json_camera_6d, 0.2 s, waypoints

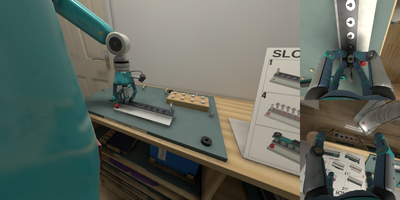R 348 -20 -70, 0 88 47, -57 -39 72, 126, tips 0 -73 123, 72 0 123, 0 72 123, -72 0 123. L -106 -4 446, 0 88 47, 34 44 -83, 24, tips 0 18 123, 19 0 123, 0 -19 123, -19 0 123. Base. Head 55 28. Camera 267, 0 -88 -47
{"right": {"position": [0.348, -0.020, -0.070], "rotation": [-0.820, 0.266, -0.508, -0.573, -0.387, 0.722], "gripper": 0.126, "thumb": [0.000, -0.073, 0.123], "index": [0.072, 0.000, 0.123], "middle": [0.000, 0.072, 0.123], "ring": [-0.072, 0.000, 0.123]}, "left": {"position": [-0.106, -0.004, 0.446], "rotation": [0.941, -0.160, 0.298, 0.339, 0.441, -0.831], "gripper": 0.024, "thumb": [0.000, 0.018, 0.123], "index": [0.019, 0.000, 0.123], "middle": [0.000, -0.019, 0.123], "ring": [-0.019, 0.000, 0.123]}, "base": [0.000, 0.000, 0.000], "head": [0.960, 0.488]}

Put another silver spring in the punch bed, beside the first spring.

{"right": {"position": [0.348, -0.020, -0.070], "rotation": [-0.819, 0.266, -0.508, -0.573, -0.387, 0.722], "gripper": 0.126, "thumb": [0.000, -0.073, 0.123], "index": [0.072, 0.000, 0.123], "middle": [0.000, 0.072, 0.123], "ring": [-0.072, 0.000, 0.123]}, "left": {"position": [-0.106, -0.006, 0.444], "rotation": [0.941, -0.160, 0.298, 0.339, 0.441, -0.831], "gripper": 0.024, "thumb": [0.000, 0.019, 0.123], "index": [0.019, 0.000, 0.123], "middle": [0.000, -0.019, 0.122], "ring": [-0.018, 0.000, 0.123]}, "base": [0.000, 0.000, 0.000], "head": [0.958, 0.488]}
